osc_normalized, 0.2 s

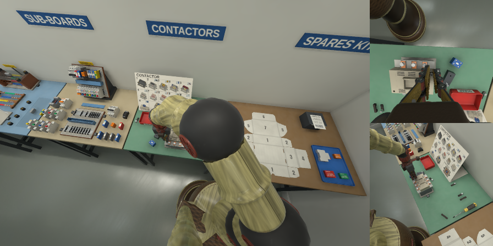R 268 473 132, 0 0 -100, -38 92 0, 8. Camera 33 226 933, 43 20 -88, 43 -90 0

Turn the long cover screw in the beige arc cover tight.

[-0.004, 0.017, -0.006, -0.010, -0.008, -0.701, 0.92]
